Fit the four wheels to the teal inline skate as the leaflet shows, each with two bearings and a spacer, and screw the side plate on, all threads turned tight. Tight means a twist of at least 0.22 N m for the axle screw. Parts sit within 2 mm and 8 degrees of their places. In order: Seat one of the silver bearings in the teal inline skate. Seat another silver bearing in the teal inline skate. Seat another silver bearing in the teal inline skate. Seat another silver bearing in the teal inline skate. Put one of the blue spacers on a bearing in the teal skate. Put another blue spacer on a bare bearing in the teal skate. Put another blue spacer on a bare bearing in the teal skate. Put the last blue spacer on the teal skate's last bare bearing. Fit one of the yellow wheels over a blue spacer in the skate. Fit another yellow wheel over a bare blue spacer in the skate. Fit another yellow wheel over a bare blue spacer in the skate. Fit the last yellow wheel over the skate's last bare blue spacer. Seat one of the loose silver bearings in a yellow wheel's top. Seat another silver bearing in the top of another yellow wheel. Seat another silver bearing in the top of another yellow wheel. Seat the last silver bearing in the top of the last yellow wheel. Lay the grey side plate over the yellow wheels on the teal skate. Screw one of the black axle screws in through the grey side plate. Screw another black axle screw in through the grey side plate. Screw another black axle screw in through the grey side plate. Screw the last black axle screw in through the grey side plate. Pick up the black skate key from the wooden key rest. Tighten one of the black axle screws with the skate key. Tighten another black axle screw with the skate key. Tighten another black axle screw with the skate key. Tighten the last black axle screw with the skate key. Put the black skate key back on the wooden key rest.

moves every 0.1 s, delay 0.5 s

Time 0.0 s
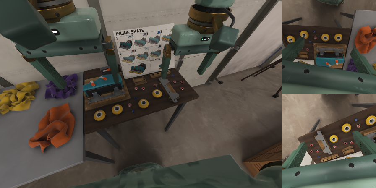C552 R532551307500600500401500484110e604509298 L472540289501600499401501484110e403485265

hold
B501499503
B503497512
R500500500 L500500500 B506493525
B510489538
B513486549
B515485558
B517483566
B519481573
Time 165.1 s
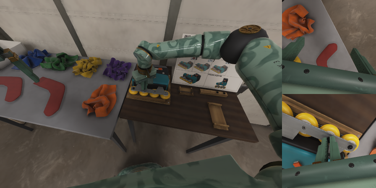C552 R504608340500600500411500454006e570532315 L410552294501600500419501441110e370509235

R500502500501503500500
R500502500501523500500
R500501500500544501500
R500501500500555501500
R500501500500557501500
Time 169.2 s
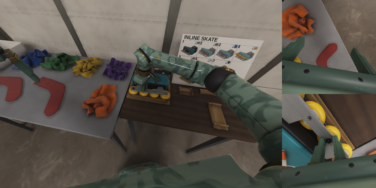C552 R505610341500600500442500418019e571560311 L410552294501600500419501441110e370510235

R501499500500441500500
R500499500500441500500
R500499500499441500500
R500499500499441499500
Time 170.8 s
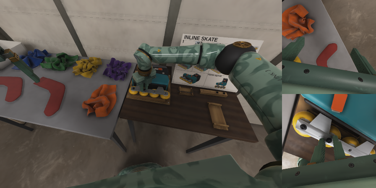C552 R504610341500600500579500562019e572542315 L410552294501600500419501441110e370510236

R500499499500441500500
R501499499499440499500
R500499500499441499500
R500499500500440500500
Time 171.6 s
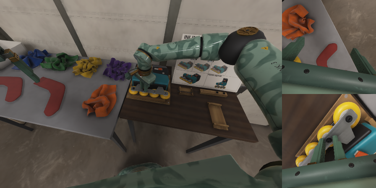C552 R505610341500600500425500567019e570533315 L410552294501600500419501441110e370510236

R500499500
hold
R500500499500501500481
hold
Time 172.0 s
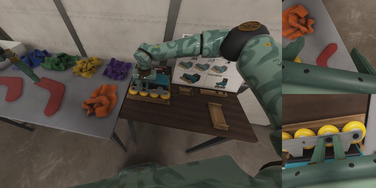C552 R505610341500600500400500509019e569530315 L410552294501600500419501441110e370510236

hold
hold
R500499500500504500500
R500499500500524500500
R500500500500546500500
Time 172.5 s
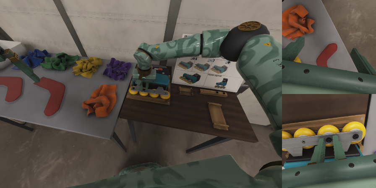C552 R505610341500600500400500509018e569530315 L410552294501600500419501441110e370510236

R500500500500557501500e504511500
R500500500501559501500
R500500500501559501500
R500500500501560501500
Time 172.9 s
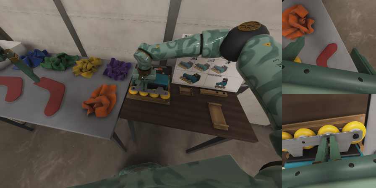C552 R505610341500600500401500511006e569530315 L410552294501600500419501441110e370510236

R500500500500560500500
R500500500500559500500
R500500499501560501500
R500500499501559501500
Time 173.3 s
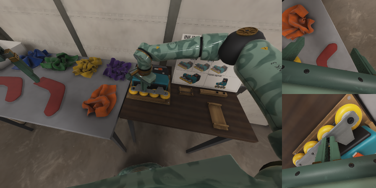C552 R504610341500600500435500576006e570534315 L410552294501600500419501441110e370510236

R500500499501559500500
R500500499500560500500
R500500499500559500500
R500500499500559501500e502515498
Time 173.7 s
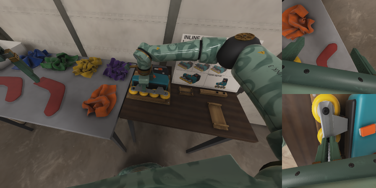C552 R504610341501600499517501599006e570537315 L410552294501600500419501441110e370510236

R500500499501560500500
R500501499501560500500
R500501499500559500500
R500501499500559501500
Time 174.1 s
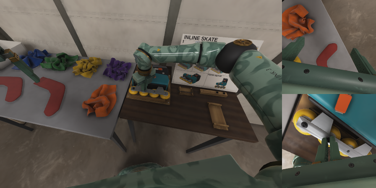C552 R504610341500600500586500551006e571541315 L410552294501600500419501441110e370510236

R500501499500559501500
R500501499501560500500
R500501499500560500500
R500501499500559501500
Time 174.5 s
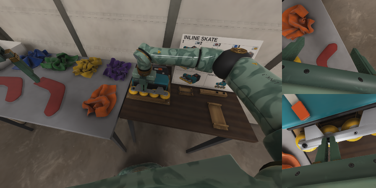C552 R504610341500600500594500466006e572547314 L410552294501600500419501441110e370510236

R500501499500559501500
R500501499501555500500
R500501499500536500500
hold
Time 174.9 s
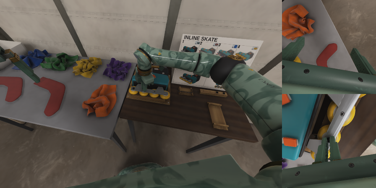C552 R504610341500600500535500406006e572552313 L410552294501600500419501441110e370510236

hold
hold
R500501499500500500513
hold
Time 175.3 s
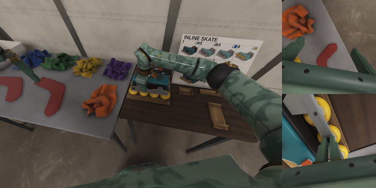C552 R505610341500600500452500412006e571557312 L410552294501600500419501441110e370510236

R500501499500499500500
hold
R500499499500486500500
R500499500500464500500
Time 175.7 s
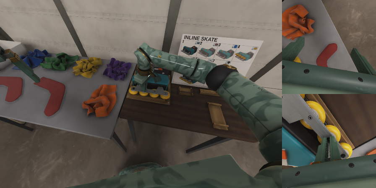C552 R504610341500600500442500418006e571558311 L410552294501600500419501441110e370510236

R500499500500447500500
R500499500500441500500
R500499500499440500500e501489503
R500499500499441500500
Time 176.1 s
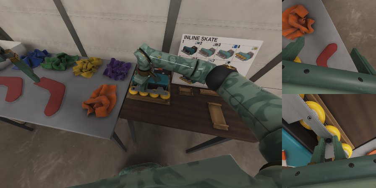C552 R504610341500600500444500417019e571559311 L410552294501600500419501441110e370510236

R500499499500441500500
R501499500500441500500
R501499499500440499500
R500499500500441500500
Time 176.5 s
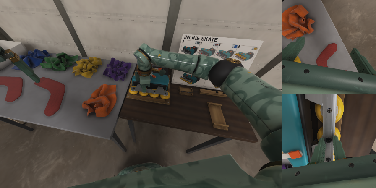C552 R504610341500600500517500401019e572554313 L410552294501600500419501441110e370510236

R500499500499440500500
R500499500499440500500
R500499500500441500500
R500499500500441500500
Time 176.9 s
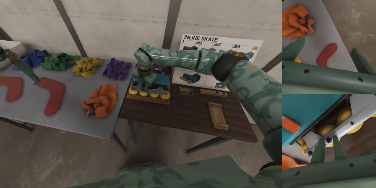C552 R505610341500600500586500449019e572548314 L410552294501600500419501441110e370510236

R500500499500440500500
R500500499500441500500
R500499500500440499500
R500499500499441499500
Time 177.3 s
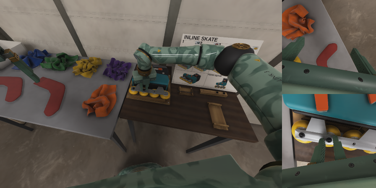C552 R504610341500600500594500533019e572543315 L410552294501600500419501441110e370510236

R500499500499441500500
R500499499499440500500
R500499500500440500500
R500499500500440500500
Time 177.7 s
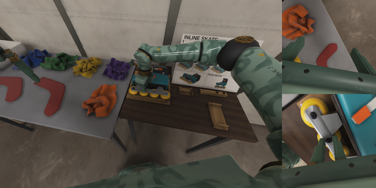C552 R504610341500600500535500594019e571538315 L410552294501600500419501441110e370510236

R500499499500441500500
R500500499500441499500
R500499500499454499500
R500499500499477500500
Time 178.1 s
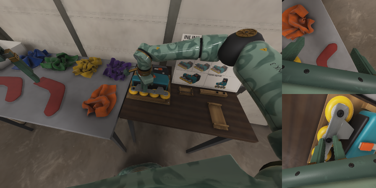C552 R504610340500600500451500587019e570534315 L410552294501600500419501441110e370510236

R501499500500494500500
R501500499
hold
R500500499500500500481
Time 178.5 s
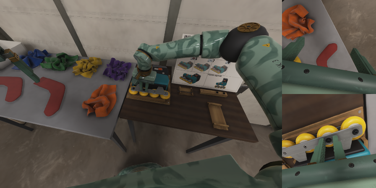C552 R504610341500600501402500520019e569531315 L410552294501600500419501441110e370510236

R500499500
hold
hold
R500499500500513500500
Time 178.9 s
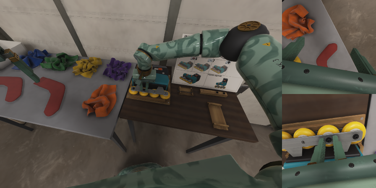C552 R504610341500600500400500509019e568530315 L410552294501600500419501441110e370510236

R500499500500536500500e503507500
R501500500501553500500
R501500500501559501500
R501500500501560501500
R501500499500560500500
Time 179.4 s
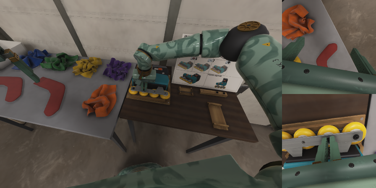C552 R504610341500600500400500509006e568530315 L410552294501600500419501441110e370510236

R501500499500560500500
R501500499501559500500
R501500499501559500500
R501500499500559500500
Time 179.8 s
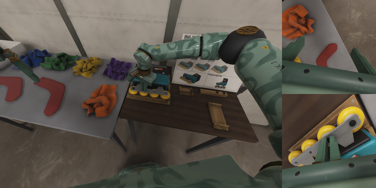C552 R505610341500600500427500568006e570533315 L410552294501600500419501441110e370510236

R500500499500559501500
R500500499501559500500
R500500499501560500500
R500500499500560500500
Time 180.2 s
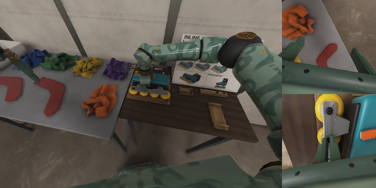C552 R505610341500600500506500600006e571536315 L410552294501600500419501441110e370510235

R500500499500559501500e502515498
R500500499501559501500
R500501499501559500500
R500501499500560500500
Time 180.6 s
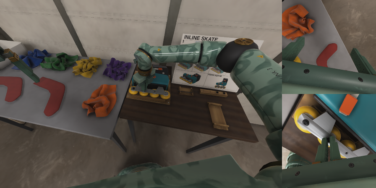C552 R505610341500600500580500560006e571540315 L410552294501600500419501441110e370510235

R500501499500559501500
R499501499500559501500
R499501499500559500500
R499501499500559500500
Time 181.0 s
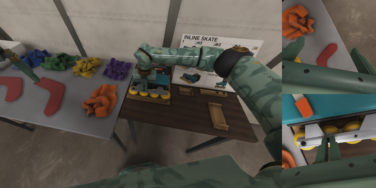C552 R505610341500600500597500477006e572546314 L410552294501600500419501441110e370510235

R499501499501560501500
R499501499501559501500
R499501499500546501500
R499501499500523500500
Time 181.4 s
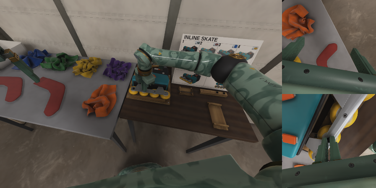C552 R505610341500600500545500411006e572551313 L410552294501600500419501441110e370510236

hold
hold
R499501499500500501513
hold
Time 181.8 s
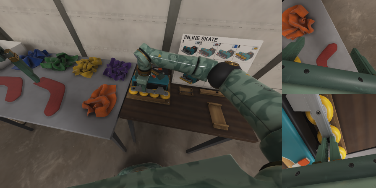C552 R505610341500600500460501408006e572556312 L410552294501600500419501441110e370510236

hold
R500499500500499500500
R500499500500495500500
R500499500500475500500
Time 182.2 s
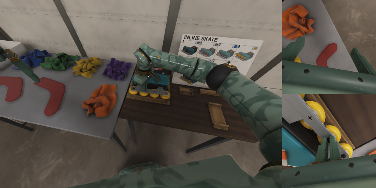C552 R505610341501600500442501418006e571558312 L410552294501600500419501441110e370510236

R500500500499454500500
R501499500499443500500
R501499499500441500500
R500499499500441500500
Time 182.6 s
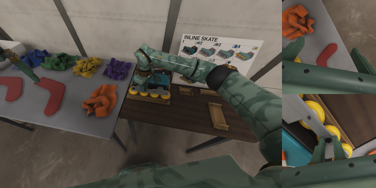C552 R504610341500600500442500418019e571558311 L410552294501600500419501441110e370510236

R500499500500441499500e500490502
R500499500500440499500
R500499499499441500500
R500499500499440500500
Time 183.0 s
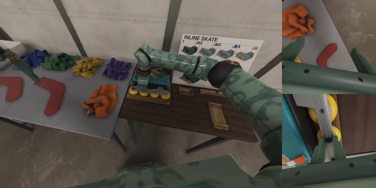C552 R504610341500600500495500400019e572554313 L410552294501600500419501441110e370510236

R501499500500440500500
R501499500500441500500
R501499500499441500500
R500499499499441500500
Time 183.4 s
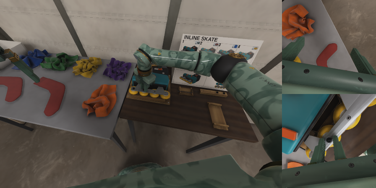C552 R504610341500600500573500431019e572549314 L410552294501600500419501441110e370510236

R500499499500440500500
R500499500500441500500
R500499500500441499500
R500499500500440499500
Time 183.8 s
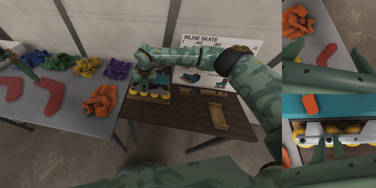C552 R505610341500600500599500512019e572544314 L410552294501600500419501441110e370510236

R500499499499440500500
R500499499499441500500
R500499500500441500500
R500499500500440500500
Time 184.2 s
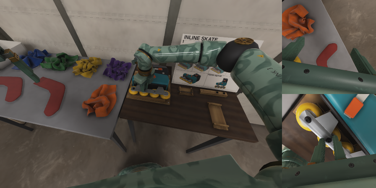C552 R505610341500600500555500583019e571539315 L410552294501600500419501441110e370510236

R500499500499441499500
R500499499499440499500
R501500499500444500500
R501499500500465500500
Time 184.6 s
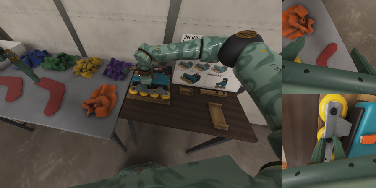C552 R505610341500600500471500596019e570534315 L410552294501600500419501441110e370510236

hold
hold
R500500499500500500500
hold
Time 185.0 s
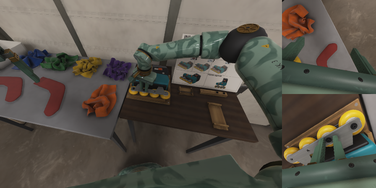C552 R505610341500600500408500539019e569531315 L410552294501600500419501441110e370510236

R500500499500500500481
R500499500
hold
hold
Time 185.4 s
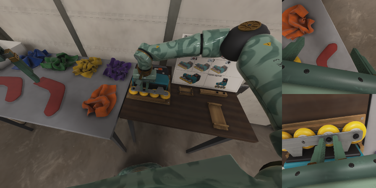C552 R505610341500600500400500509019e569530315 L410552294501600500419501441110e370510236

R500499500500504500500
R500499500500524500500
R500499500501546500500
R500499500501557501500
R501499499501559501500e505511500
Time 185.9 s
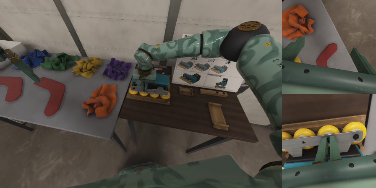C552 R505610340500600500400500509006e569530315 L410552294501600500419501441110e370510236

R501499499500560500500
R501500499500559500500
R500500499501560501500
R500500499501560501500
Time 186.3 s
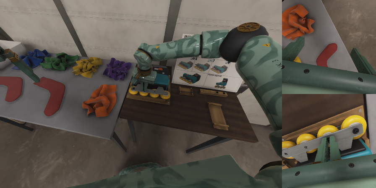C552 R505610341501600500409501542006e569531315 L410552294501600500419501441110e370510236

R500500499500559500500
R500500499500560500500
R500500498501559500500
R500500498501560501500
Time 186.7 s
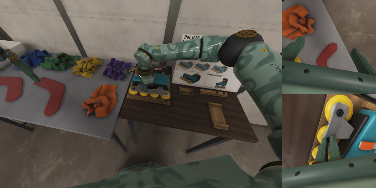C552 R505610340500600500473501596006e570535315 L410552294501600500419501441110e370510235

R500500498500559501500
R499500499500559500500
R499500499500559500500
R499500499500559501500
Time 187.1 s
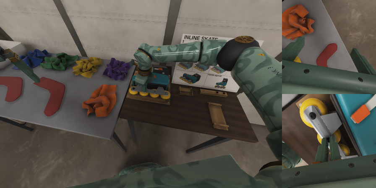C552 R505610340500600500556500583006e571539315 L410552294501600500419501441110e370510235

R499500499500560501500
R499500499500559500500
R499500499501559500500e499517497
R499501499501560501500
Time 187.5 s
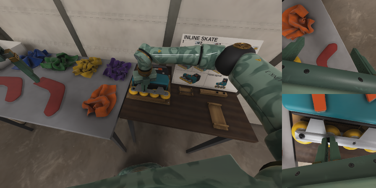C552 R505610340500600500600500509006e572543314 L410552294501600500419501441110e370510235

R499501499500560501500
R499501499500559501500
R499501499500560500500
R499501499500556500500
